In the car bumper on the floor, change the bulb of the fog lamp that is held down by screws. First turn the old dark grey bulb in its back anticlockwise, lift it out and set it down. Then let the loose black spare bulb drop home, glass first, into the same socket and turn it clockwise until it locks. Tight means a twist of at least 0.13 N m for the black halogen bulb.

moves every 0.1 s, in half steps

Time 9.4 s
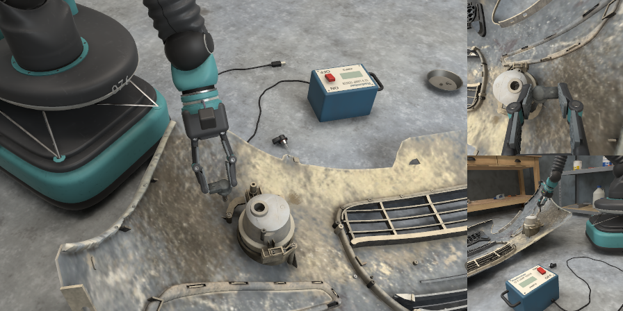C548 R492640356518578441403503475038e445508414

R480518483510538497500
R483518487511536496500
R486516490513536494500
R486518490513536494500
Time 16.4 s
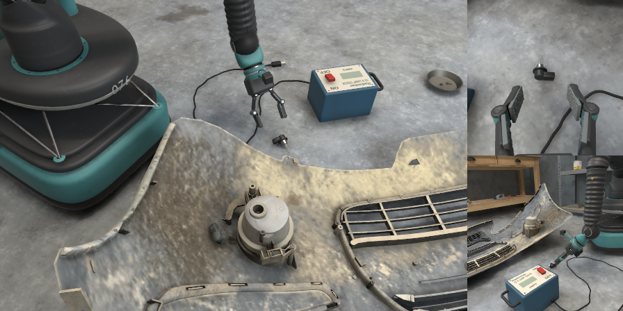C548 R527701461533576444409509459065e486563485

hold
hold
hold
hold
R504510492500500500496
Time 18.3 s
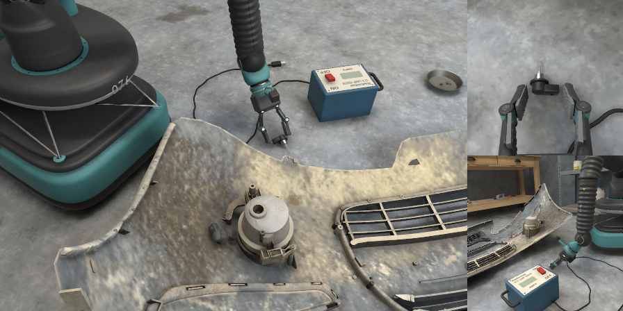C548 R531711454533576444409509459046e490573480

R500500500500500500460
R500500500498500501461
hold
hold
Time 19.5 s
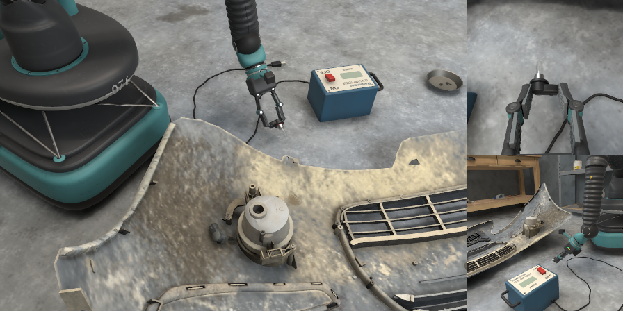C548 R528699460533575443409509459039e486562484

hold
R500500500
hold
R501488491501504502500
R507470477499512504500
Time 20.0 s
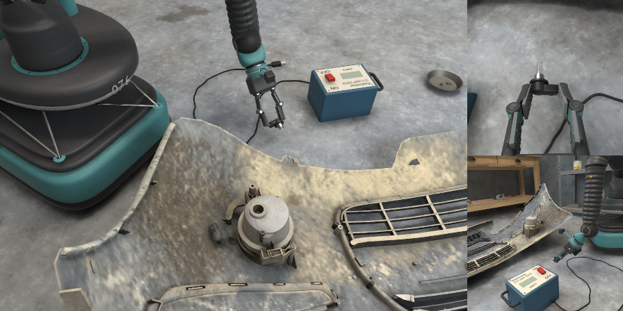C548 R528699459532576443409508460039e486561484

R512448458499520509500
R513432441500528513500
R510424432504532513500
R503424432507534515500
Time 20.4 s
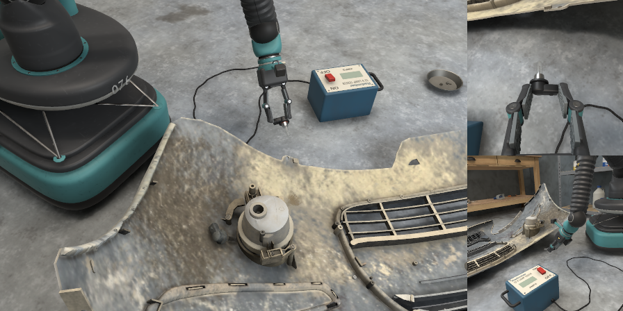C548 R530685447514578439402501478039e485551474

R499426433511532513500
R496428434514532512500
R493432433518530511500
R491434433522530510500
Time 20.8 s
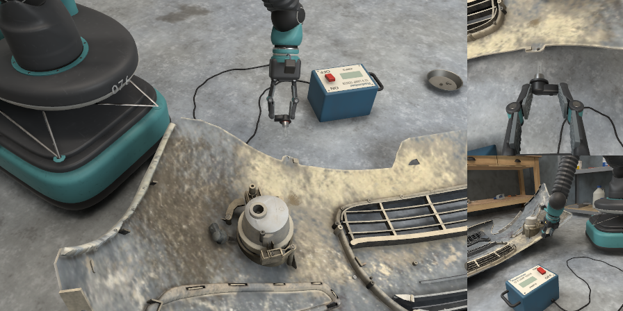C548 R529670433493585447400493501039e482539459

R489436434523528507500
R487438435525526505500
R483440434526526502500
R483442434527526500500
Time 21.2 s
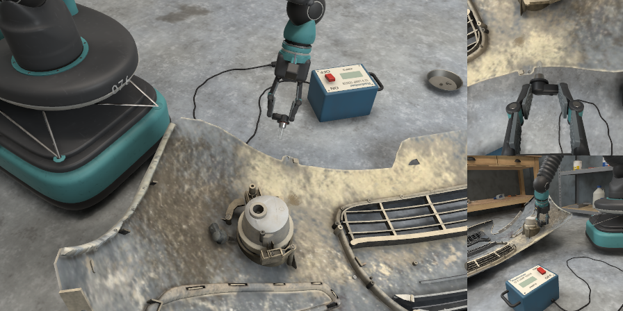C548 R527656419481592467403487520039e475528443

R483444434528524497500
R480446433528522495500
R478446431529522491500
R477446430528522489500
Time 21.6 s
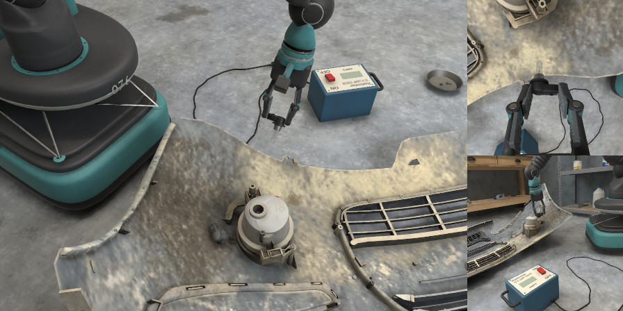C548 R523644404482598491407486534039e466520429

R475448428527522487500
R474452426525520486500
R471454423524520482500
R470456421523520480500
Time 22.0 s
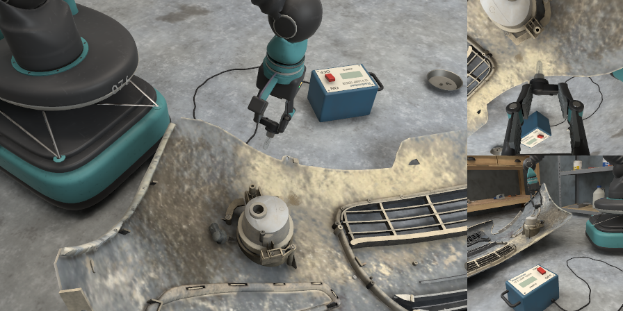C548 R517633388493599512412488545039e455515416

R468462420522520478500
R467466418520520479500
R464474415518522477500
R464484413517522476500
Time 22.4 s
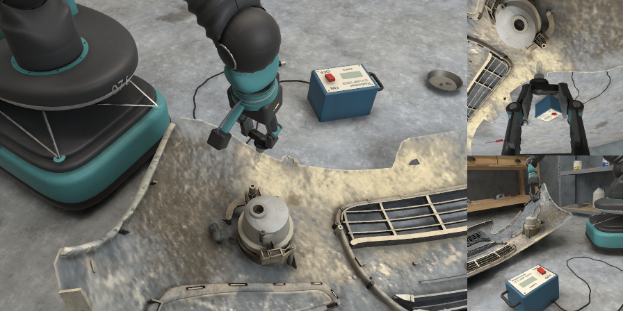C548 R510626370513595527418494558039e444512405

R464504413517520476500
R467526416519520475500
R477544436518516477500
R493552465515510481500
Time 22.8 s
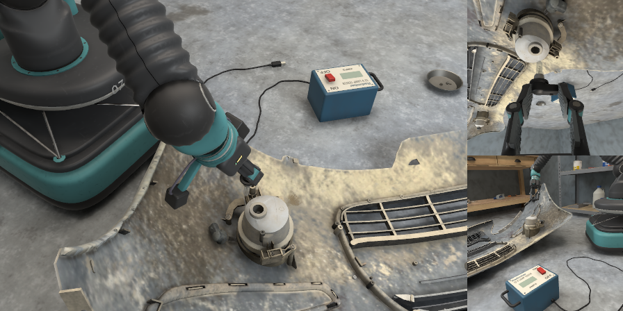C548 R503630353534586537427499568039e438519390

R503544489511504488500
R503522497504502494500
hold
hold
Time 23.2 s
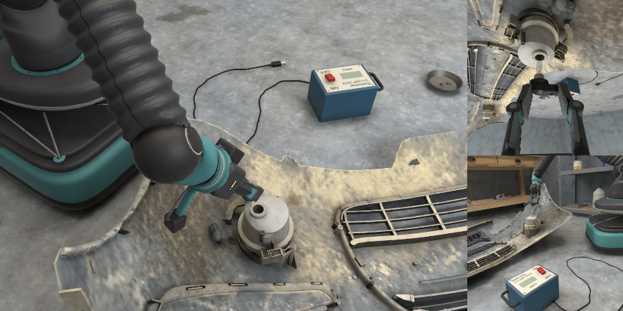C548 R504636351540582541428500570039e438523385

R510506511
R521516520
R524528522
R518538515
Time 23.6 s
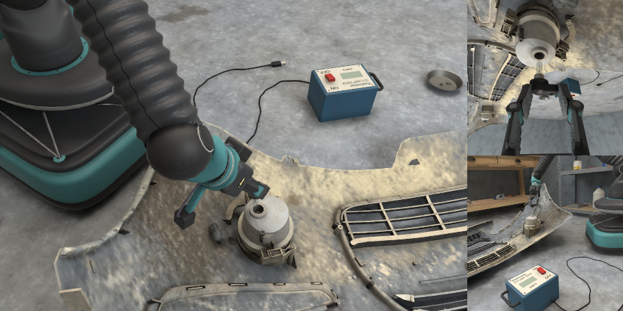C548 R507639354540582540428500570039e441525386

R509542510
R503540503
R500534500
R499528498
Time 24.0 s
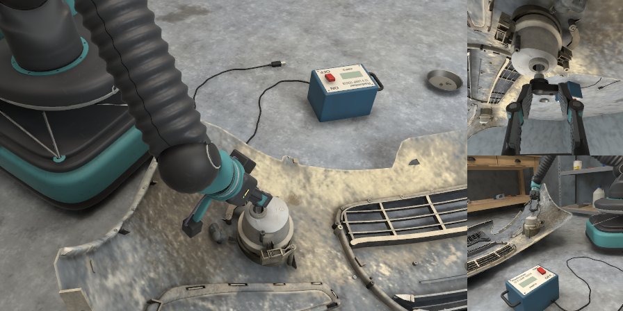C548 R509648356540582541428500570039e444530384

R497514499
R498504501
hold
hold
R500500500
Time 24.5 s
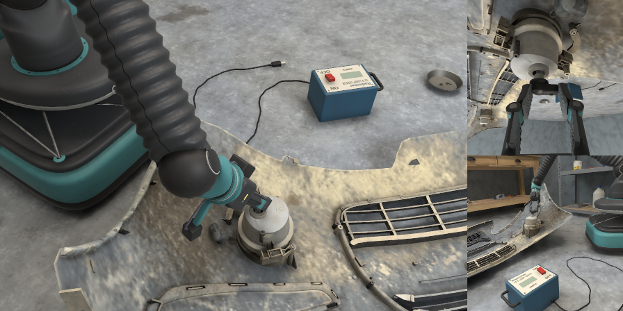C548 R508650355540582540428500570039e444531383

R500504500
R500508500
R500512500
R500512500
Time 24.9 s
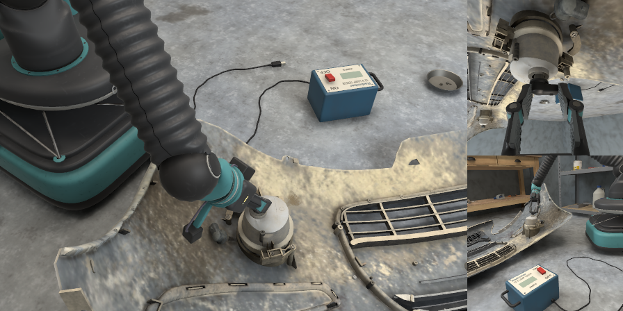C548 R508652355540582541428500570039e445532382

R500510500
R500506500
R500506500
R500508500
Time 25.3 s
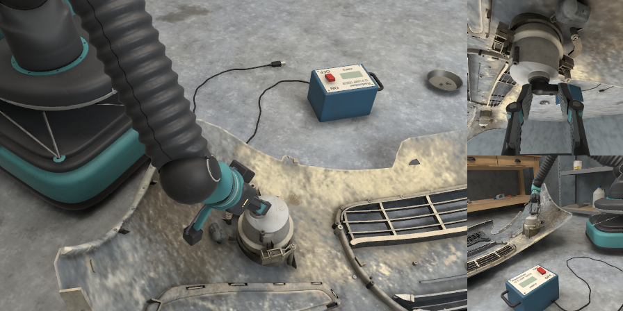C548 R508653355540582540428500570039e445533382

R500508500
R500498500
hold
hold
hold
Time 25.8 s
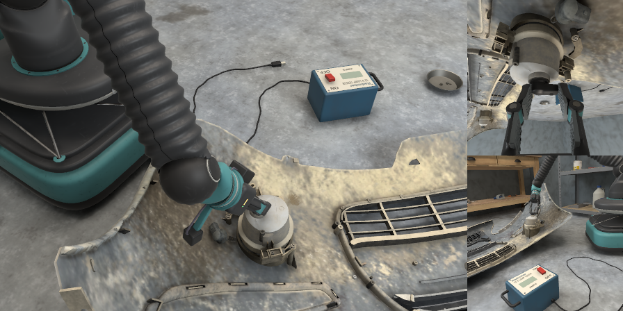C548 R508653355540582540428501570039e445533382

hold
hold
R501500502500512500500
R501500502500524500500
R501500504500532500500
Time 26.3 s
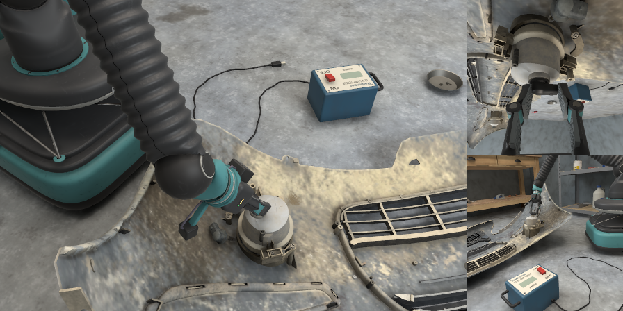C548 R508654356544582535437501578039e445531383

R503500503501536502500
R503500503501538502500
R503500503500538500500
R503500503500538500500
